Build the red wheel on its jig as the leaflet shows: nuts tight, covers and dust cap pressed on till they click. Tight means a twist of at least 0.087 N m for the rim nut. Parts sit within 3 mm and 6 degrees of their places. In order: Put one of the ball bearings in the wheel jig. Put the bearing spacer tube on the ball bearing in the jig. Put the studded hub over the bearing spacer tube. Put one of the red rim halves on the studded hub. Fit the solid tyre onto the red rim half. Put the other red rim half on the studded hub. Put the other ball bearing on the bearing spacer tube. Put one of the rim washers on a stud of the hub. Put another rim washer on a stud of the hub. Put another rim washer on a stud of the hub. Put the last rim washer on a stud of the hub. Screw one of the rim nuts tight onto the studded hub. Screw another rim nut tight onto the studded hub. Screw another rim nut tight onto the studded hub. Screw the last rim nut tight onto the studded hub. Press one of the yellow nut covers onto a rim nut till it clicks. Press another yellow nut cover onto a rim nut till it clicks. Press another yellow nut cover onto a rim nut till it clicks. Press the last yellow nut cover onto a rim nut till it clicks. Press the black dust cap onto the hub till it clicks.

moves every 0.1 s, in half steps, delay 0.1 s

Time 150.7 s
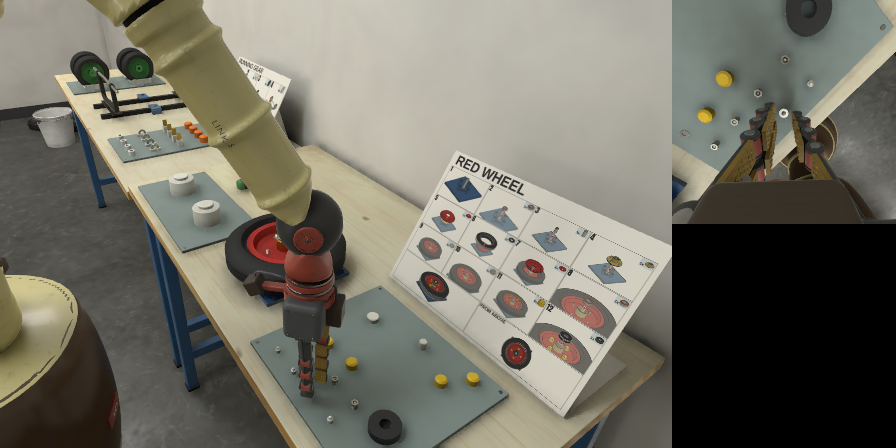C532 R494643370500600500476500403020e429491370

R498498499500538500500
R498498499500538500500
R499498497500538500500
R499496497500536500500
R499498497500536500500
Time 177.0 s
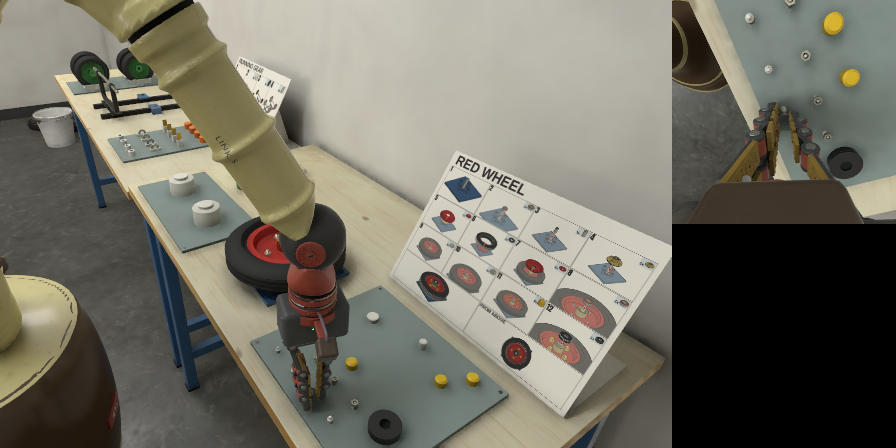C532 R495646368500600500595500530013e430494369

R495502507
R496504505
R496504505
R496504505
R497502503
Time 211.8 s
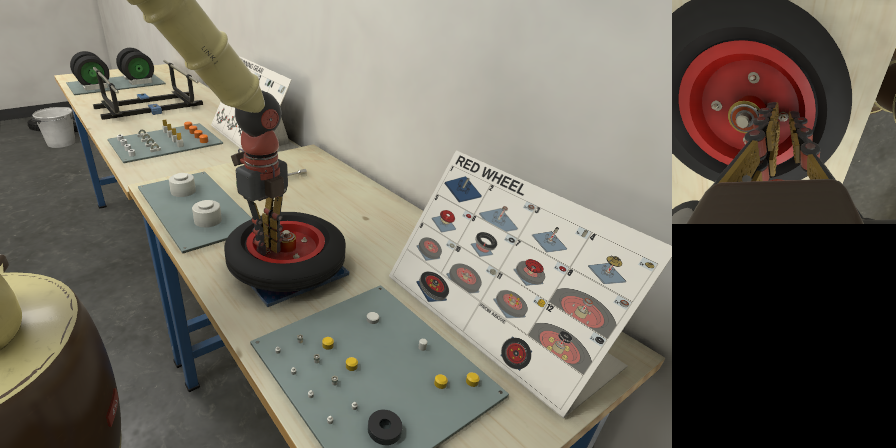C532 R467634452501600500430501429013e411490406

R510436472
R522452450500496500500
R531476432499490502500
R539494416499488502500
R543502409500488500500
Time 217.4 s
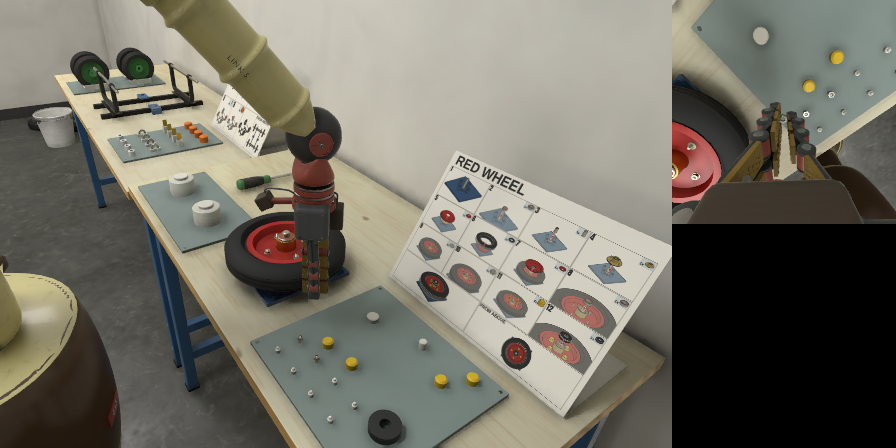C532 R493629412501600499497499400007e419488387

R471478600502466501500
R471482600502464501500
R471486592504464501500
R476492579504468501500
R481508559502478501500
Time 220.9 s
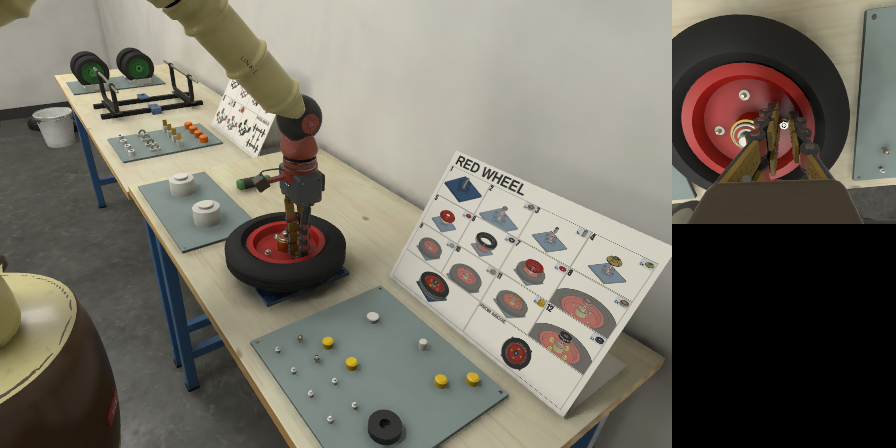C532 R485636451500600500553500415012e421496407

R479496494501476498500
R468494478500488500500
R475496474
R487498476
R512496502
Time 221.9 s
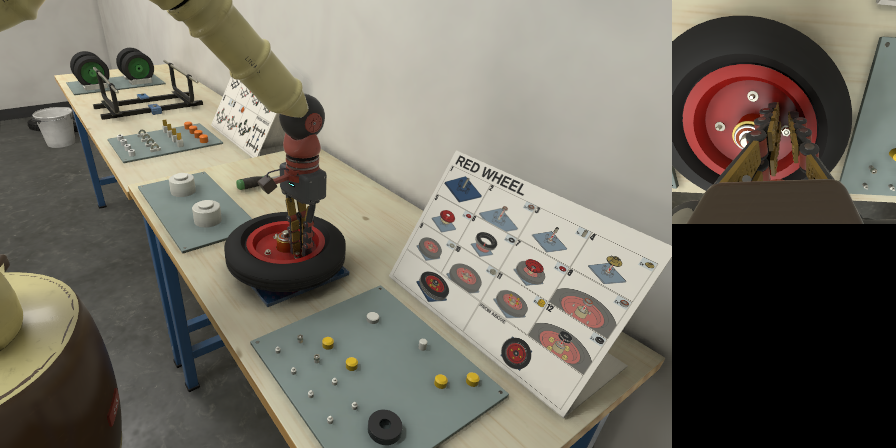C532 R485637453500600500566500424011e422496408

R476496472
R487496478
R511496504
R527498520
R519500519
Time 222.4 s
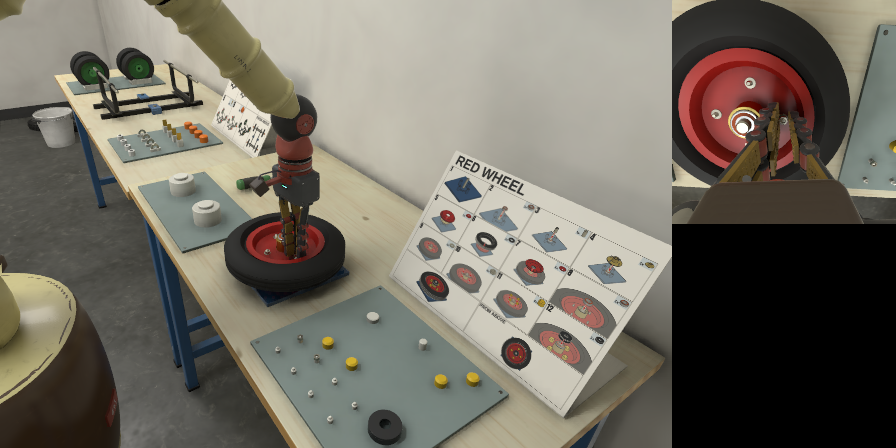C532 R484636450501600501566500425012e420495406

R501498509
R478496490
R468494476
R477496475
R490498481
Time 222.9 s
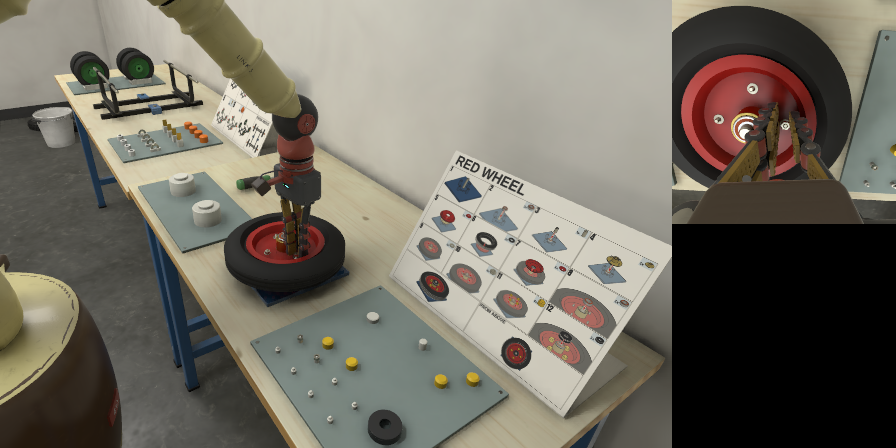C532 R483636450501600501566500425013e420495406

R513496505
R527498520
R519498519
R501498509
R478496490
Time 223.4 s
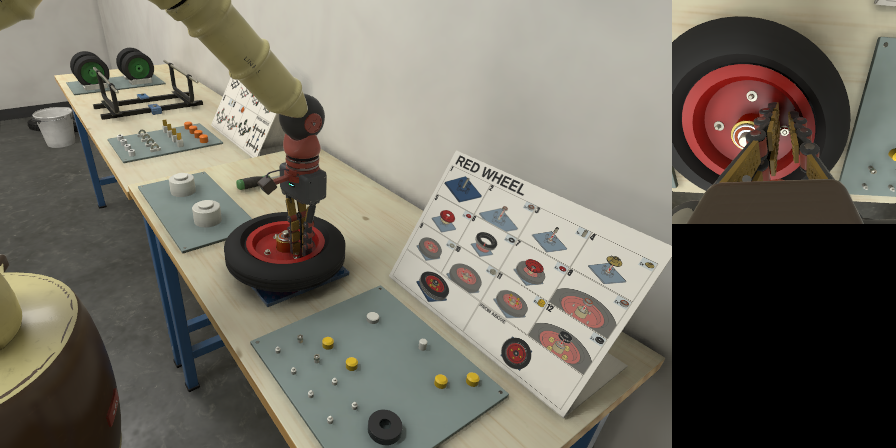C532 R486636453500600500566500425012e422496407

R468494476
R476496472
R487498478
R511496504
R527498520
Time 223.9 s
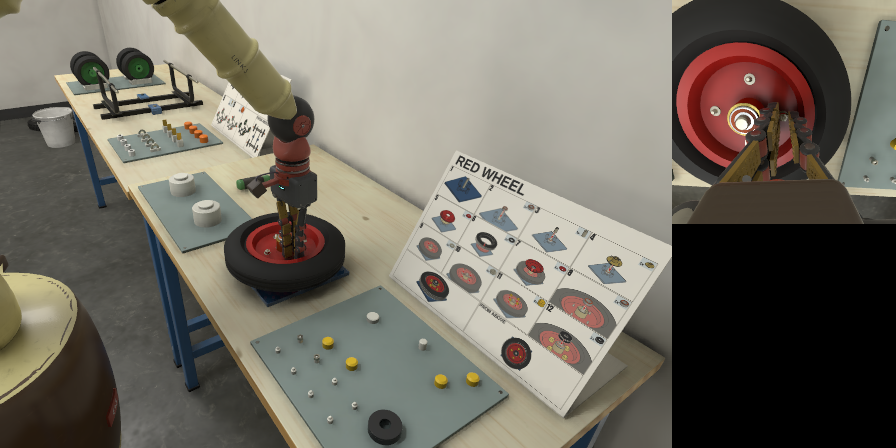C532 R482636449501600501566500425012e419494405

R520500522
R500498511
R478496490
R467494473
R478496473
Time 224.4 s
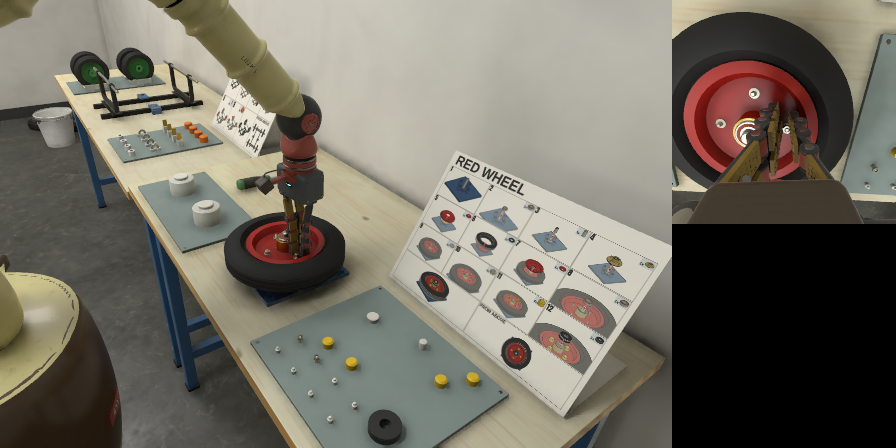C532 R484636451501600501566500425013e420495406

R488498481
R513496505
R527498520
R519500519
R501498509
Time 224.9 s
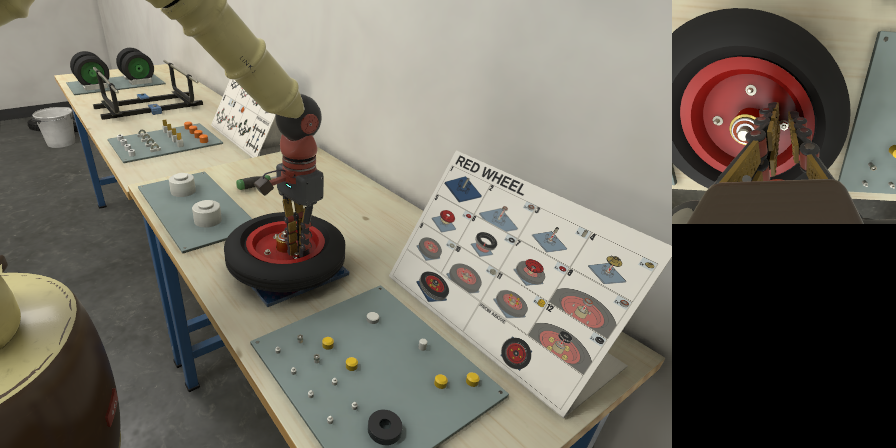C532 R485636452500600501566500425012e421496407

R478496490
R468494476
R475496474
R487496478
R511496504
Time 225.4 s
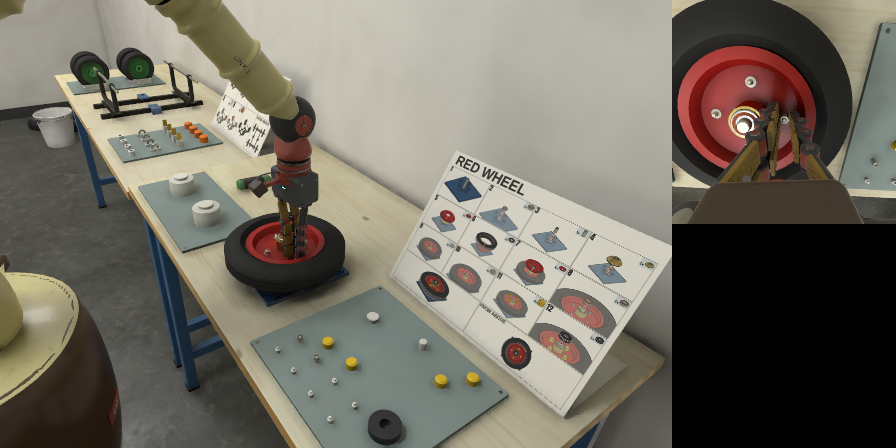C532 R482636449501600501566500425012e419494406

R529498521
R520500520
R501498509
R478496490
R468494476
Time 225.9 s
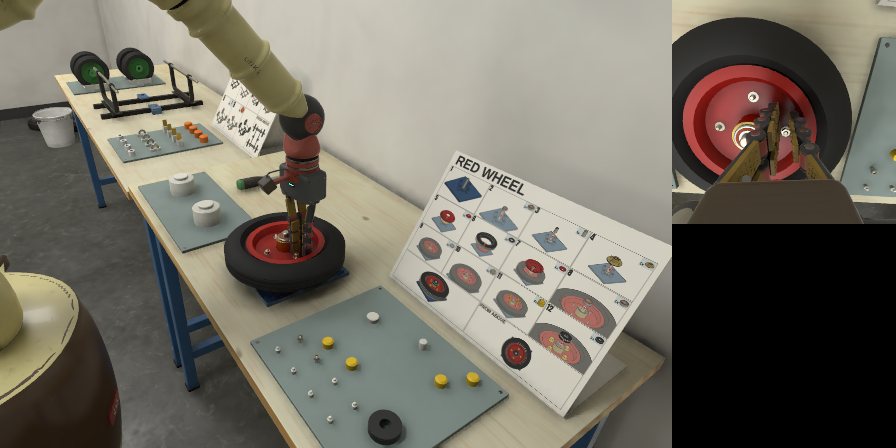C532 R485637453500600501566500425011e422496408

R476496472
R488498481
R513496505
R527498520
R520498520
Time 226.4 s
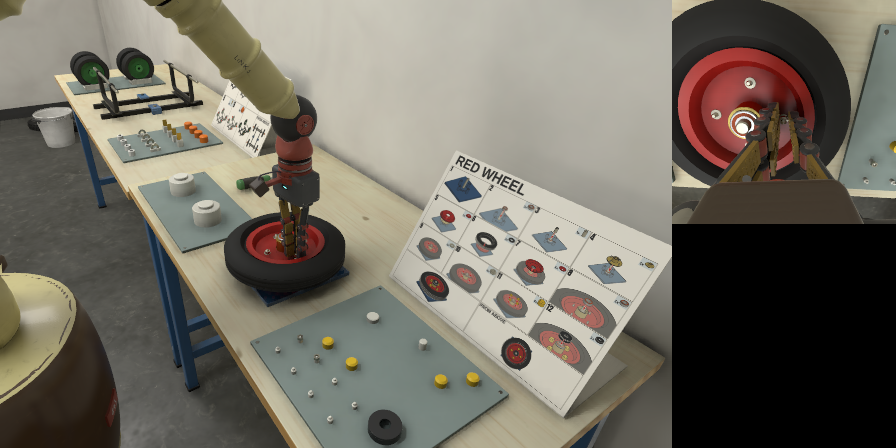C532 R484636450501600501566500425012e420495406

R501498509
R478496490
R466494475500502500500
R475496474500516500500
R486498480499530502500
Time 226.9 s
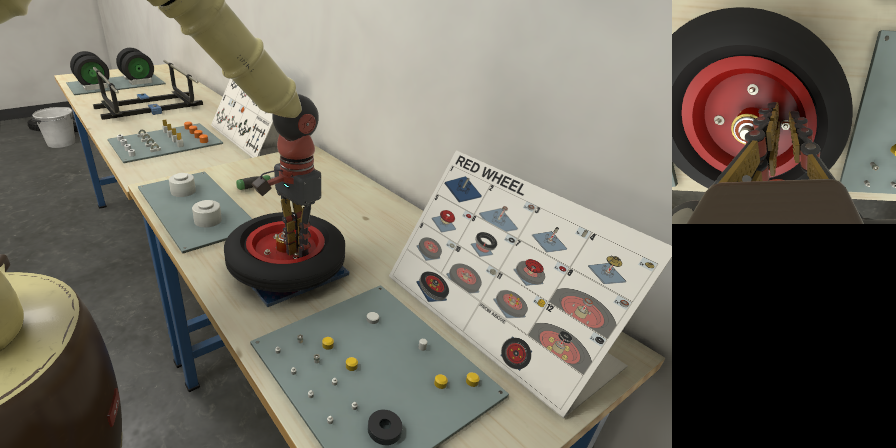C532 R483636450501600501564500423013e420495406

R499496496499536502500
R503498503499536502500
R503498503500524500500
hold
hold
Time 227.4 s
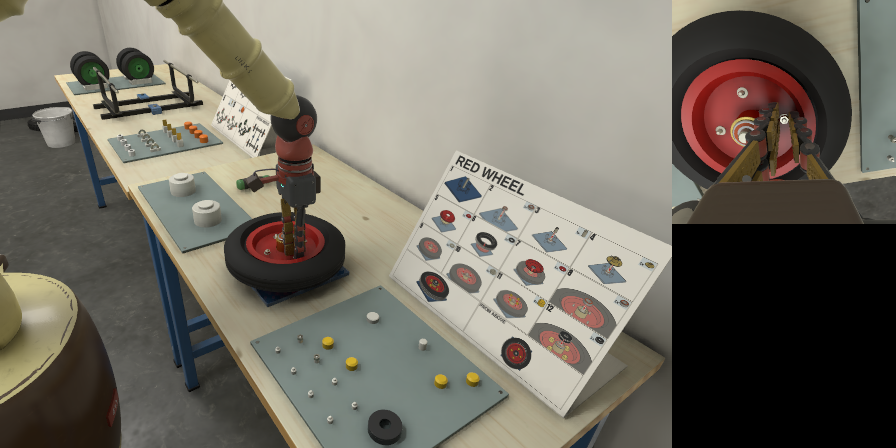C532 R483636450501600500542500409012e420495406

hold
R496496494500482500500
R496496492500466500500
R509496503500460500500
R522496516500464500500
R517498519500478500500
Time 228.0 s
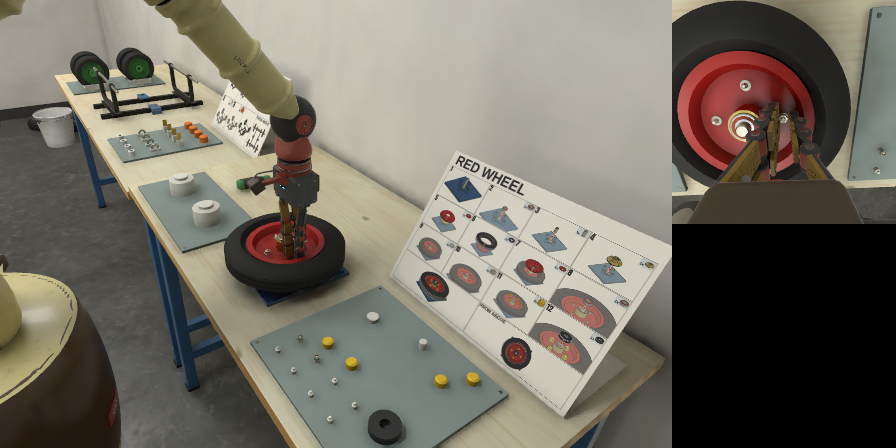C532 R483636450501600500559500419012e420495406

R500498511
R480496491
R469496474
R473498469
R483498475
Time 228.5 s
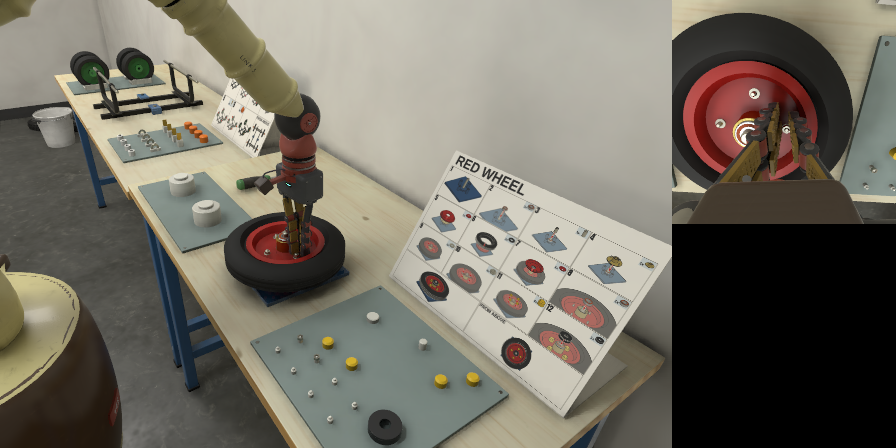C532 R484636452502600501566499425012e419495406

R510496501
R527498520
R520498522
R502496511
R480496491
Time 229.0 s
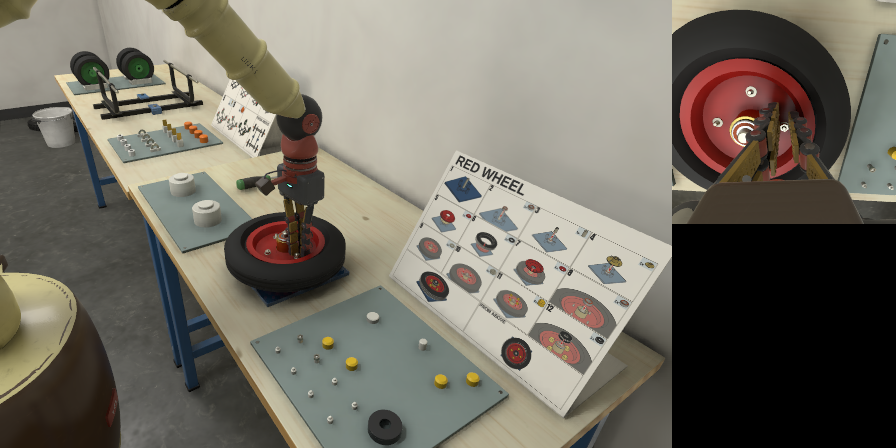C532 R485636452501600500566500425012e421496408

R469496474
R472496471
R485498478
R511496504
R527498520
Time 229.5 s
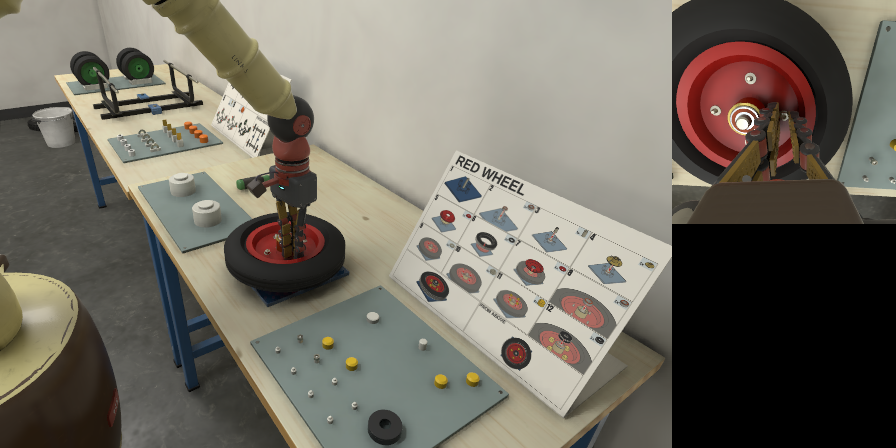C532 R482636449501600500566500425012e419494405

R520498520
R501498509
R478496490
R466494475
R474496472
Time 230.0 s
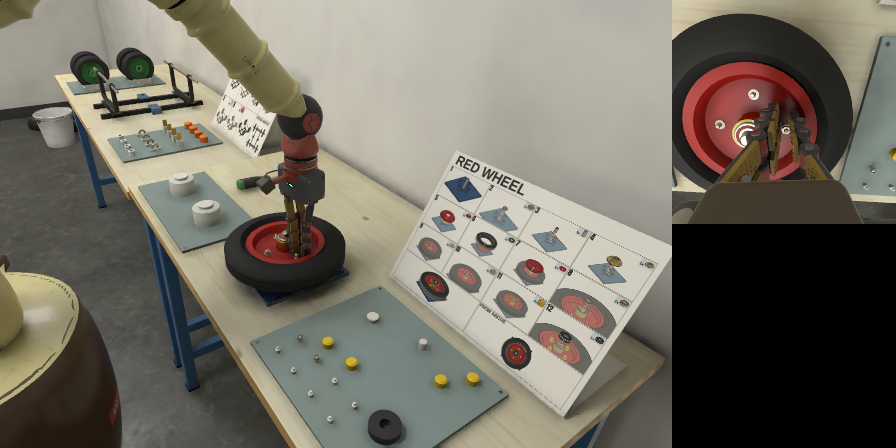C532 R485636452501600500566500425011e420496407

R487496478
R511496504
R527498520
R520500520
R501498509
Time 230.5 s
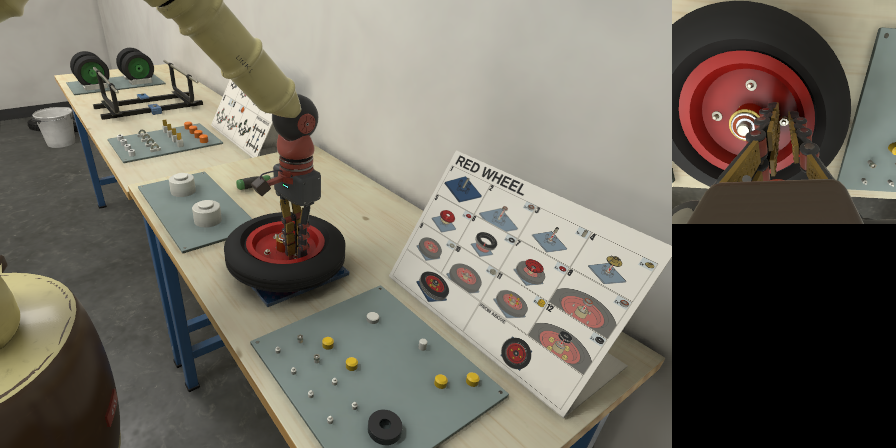C532 R485636452500600500566500425012e422496408

R478494490
R468494476
R474496472
R488498481
R511496504
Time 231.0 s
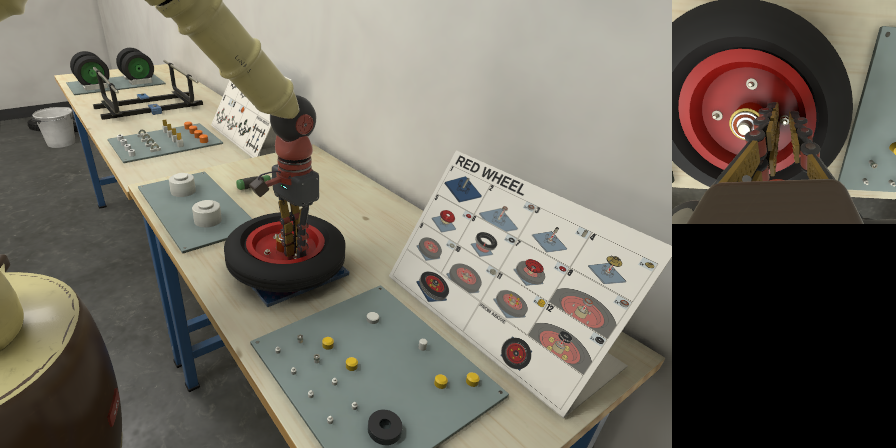C532 R482636449501600500566499425012e419494406

R527498520
R520500520
R501498509
R478494490
R468494476
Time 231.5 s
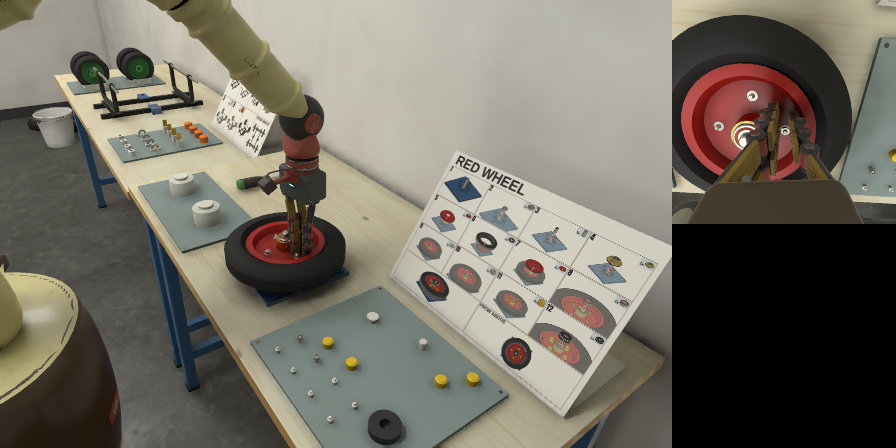C532 R485637453500600500566500425011e421496408

R474496472
R485498476
R510496501
R527498520
R520500522
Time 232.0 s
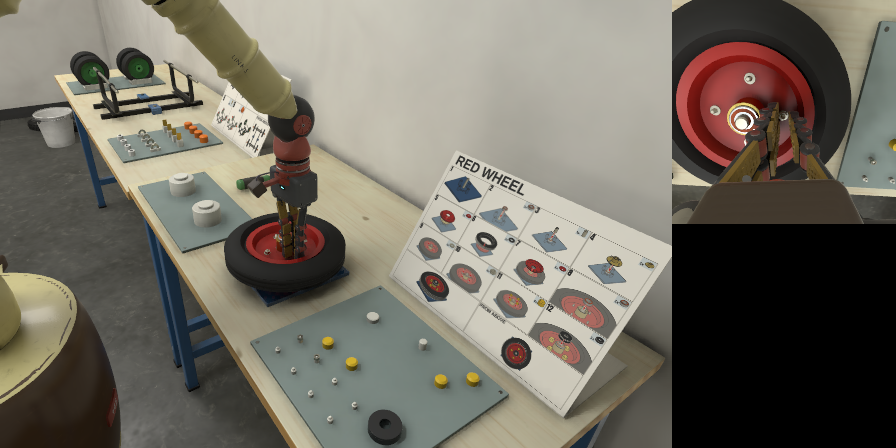C532 R483636449501600500566500425012e420495406

R502500511
R478496490
R468494476503502499500
R472496471500514500500
R482496474499528504500
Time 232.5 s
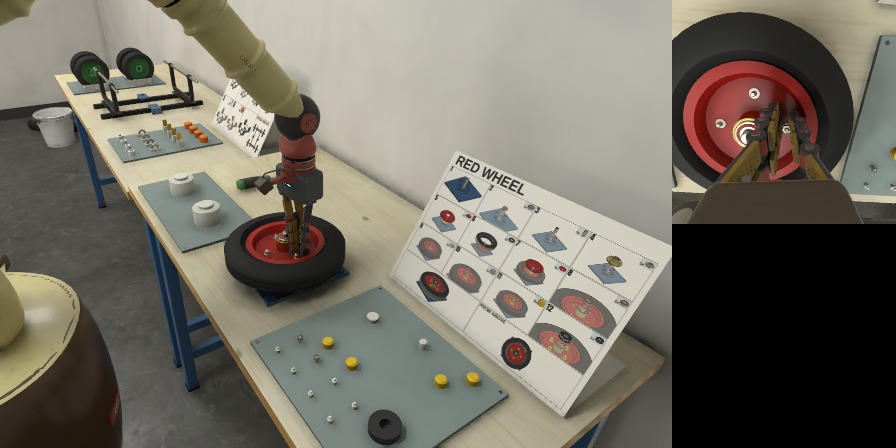C532 R484636452502600501566500425012e419495406

R494496494499538504500
R505498504499536502500
R505502504499522502500
hold
R497496497
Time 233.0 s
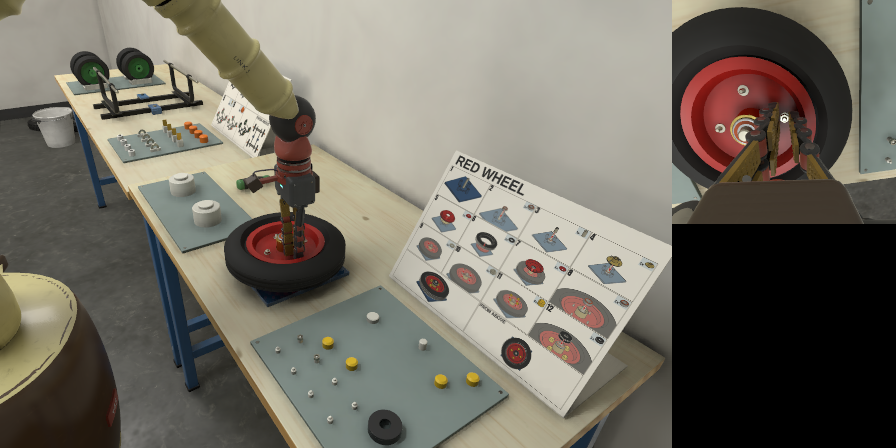C532 R482636450501600500544500410012e420495406

hold
hold
hold
R499498497500506500500
R499498497500510500488
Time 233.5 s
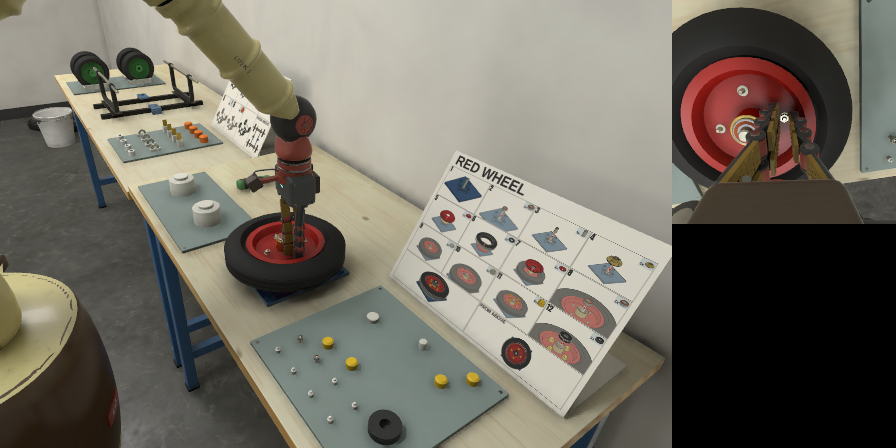C532 R482636449500600500544500410012e419495406

hold
Re509498505
hold
hold
R498496499
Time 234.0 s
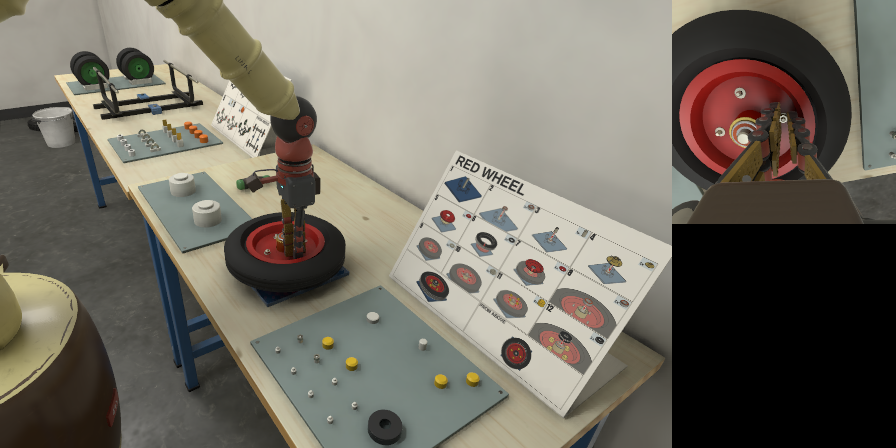C532 R482637449500600500539500408008e420495406

R498496499503502499500
R498496499503512499500
R499496497500524500500
R499496497500528500500
R498496499500530500500
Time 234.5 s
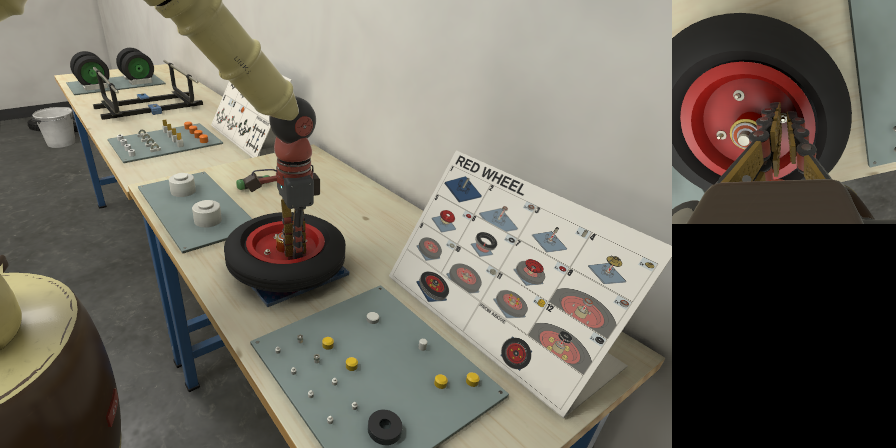C532 R482637449501600500532500405007e420495406

R498496499502530501500
R498496499502530501500
R499496497500532500500
R499496497500530500500
R499496497501518498500
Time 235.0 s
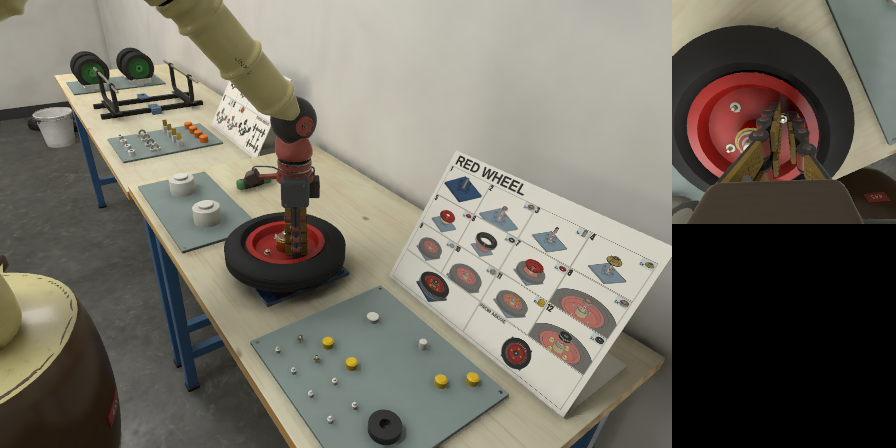C532 R482637449500600500505500400007e420495406

R499496497501508498515
R499496497500502500505
hold
hold
hold
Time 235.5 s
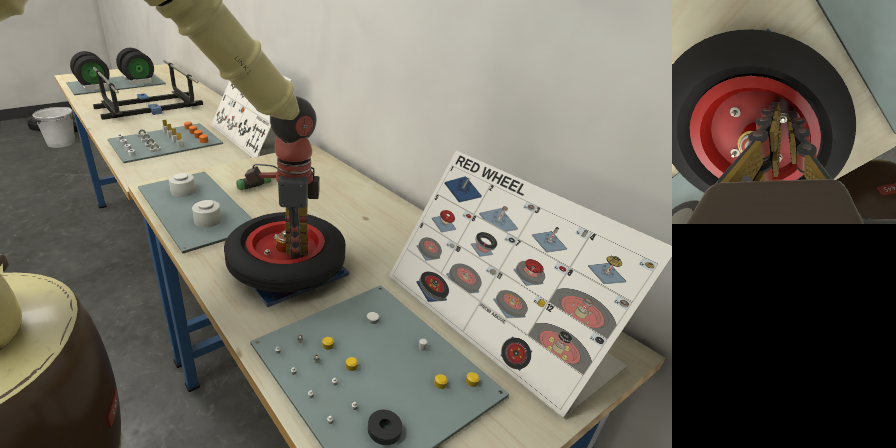C532 R482637449500600500497500400009e420495406

hold
hold
hold
R498474499
R499450497501500498504
R503428486
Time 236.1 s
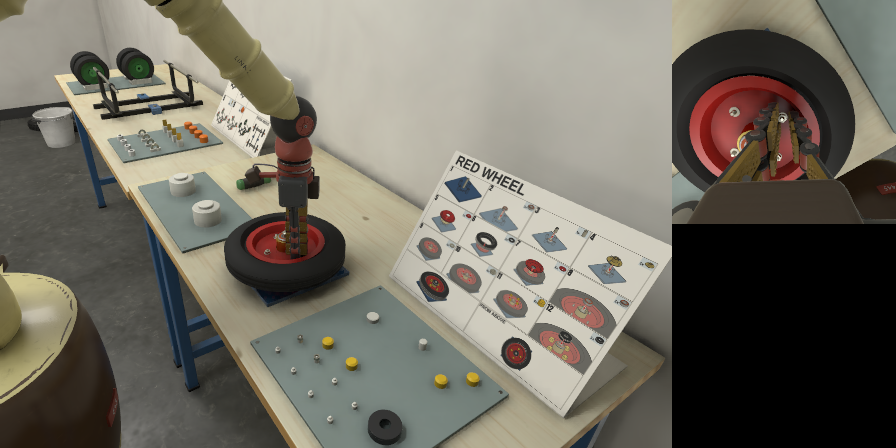C532 R482636449500600500497500400013e419494406

R501432468500498500500
R507454450500488500500
R515482433499476502500
R520502414499470502500
R521512399500470500500
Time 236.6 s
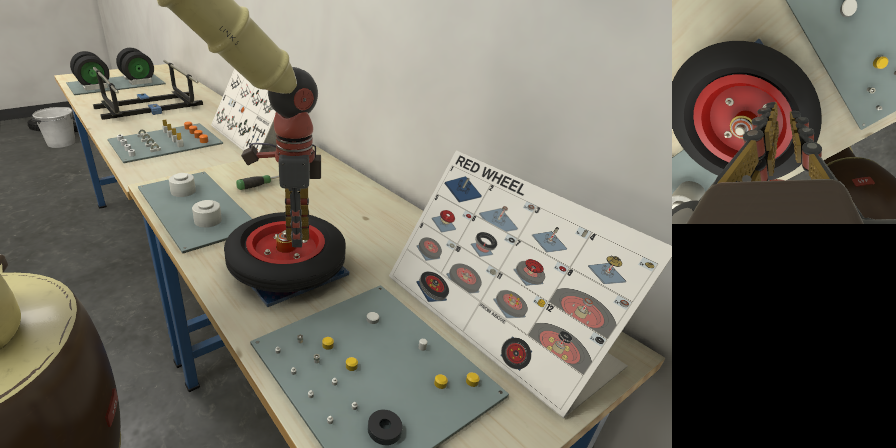C532 R484623440501600501506501400016e414487397

R521516393498470499500
R519518394498468499500
R520524397498468499500
R520530397498470499500
R520532397498470499500
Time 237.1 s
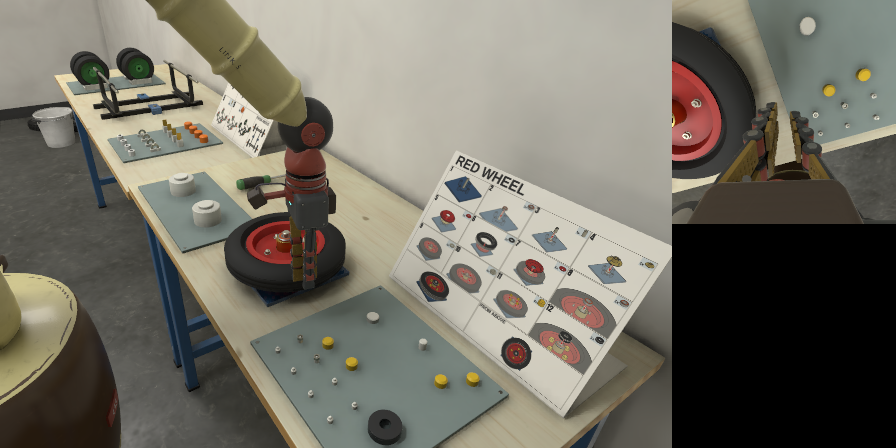C532 R490628413500600501534501406016e418488387

R520532401499470497500
R514528418499476497500
R509528439498482499500
R506532464498488499500
R504536482
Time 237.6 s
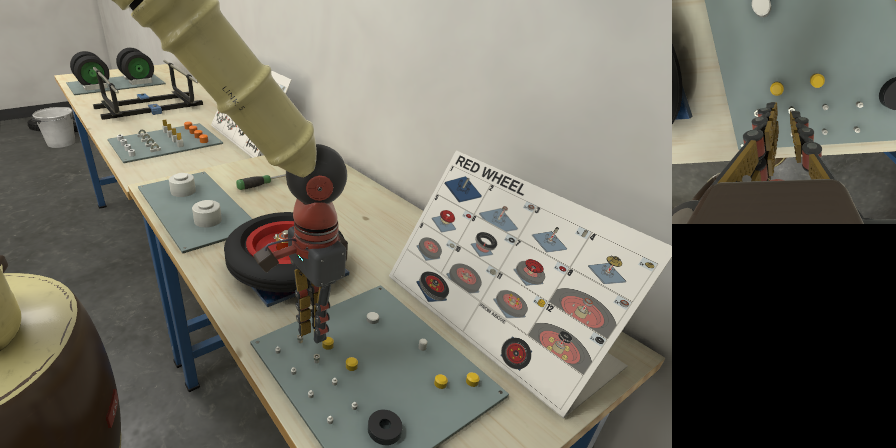C532 R495637390500600501555501416016e424491378

R500522494
hold
R496496499
hold
hold
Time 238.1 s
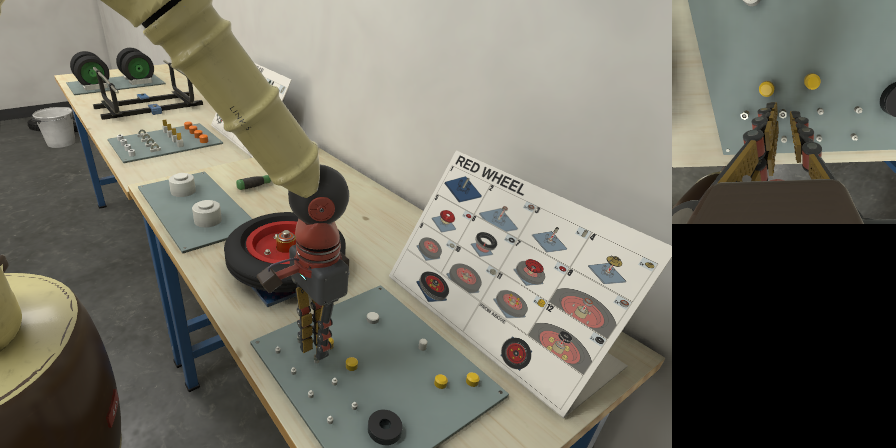C532 R496642388500600501557500418016e427494378

hold
R501506498
R501512498
R498518499
R498518499
